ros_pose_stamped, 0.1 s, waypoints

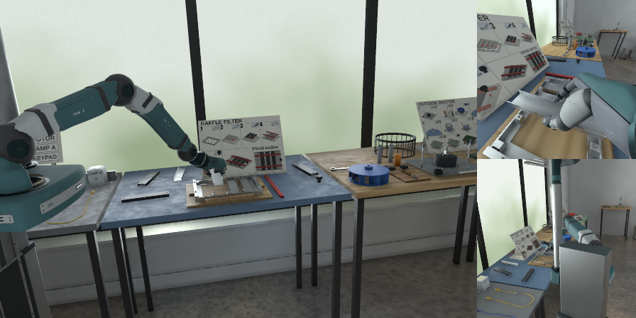R 449 651 91, -17 63 -76, 96 27 0, 22, tips 15 21 124, 15 70 125, 7 44 63. Base. Camera 727 -807 573, -12 95 -27, 99 10 -6
pose: {position: {x: 0.4494, y: 0.6507, z: 0.0908}, orientation: {x: -0.566, y: -0.747, z: -0.212, w: 0.277}}
gripper: {position: 0.0218}
thumb: {thumb_x: 0.0153, thumb_y: 0.0205, thumb_z: 0.1242}
index: {index_x: 0.0150, index_y: 0.0701, index_z: 0.1254}
middle: {middle_x: 0.0067, middle_y: 0.0445, middle_z: 0.0629}
base: {forward: 0.0000, left: 0.0000, turn_left: 0.000}

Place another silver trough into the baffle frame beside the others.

pose: {position: {x: 0.4486, y: 0.6512, z: 0.0911}, orientation: {x: -0.563, y: -0.750, z: -0.211, w: 0.277}}
gripper: {position: 0.0071}
thumb: {thumb_x: 0.0164, thumb_y: 0.0344, thumb_z: 0.1214}
index: {index_x: 0.0172, index_y: 0.0564, index_z: 0.1224}
middle: {middle_x: 0.0067, middle_y: 0.0445, middle_z: 0.0628}
base: {forward: -0.0001, left: 0.0000, turn_left: -0.009}
